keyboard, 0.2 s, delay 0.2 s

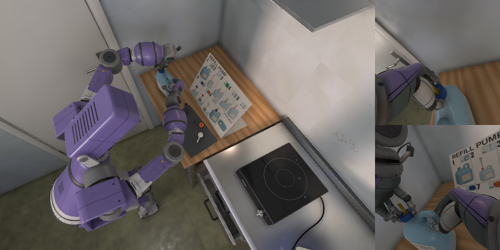R -137 922 780, -52 50 69, 80 -1 61, 22, tips 15 28 125, 21 65 126, 4 65 125, -12 66 122. L -201 900 867, 0 100 0, 82 0 -57, 34, tips 15 -22 124, 23 -71 125, 5 -71 125, -10 -40 61. Base. Camera 1870, -4 88 46, 100 5 0

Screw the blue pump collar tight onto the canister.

R> x1 L> e22 x15 ring 0 -1 -1
